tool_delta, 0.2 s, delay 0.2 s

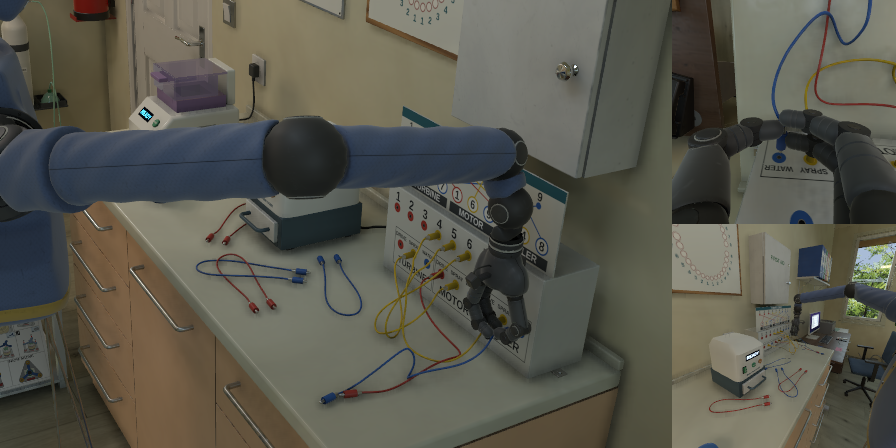R 342 912 1449, 3 100 3, -55 -1 84, 0, tips 0 -12 159, 15 4 160, -15 12 160. Base. Camera 1909, 2 44 90, 100 -5 0

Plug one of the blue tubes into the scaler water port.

R492500510500498500500t500514490i500490493m500487493 B500500500
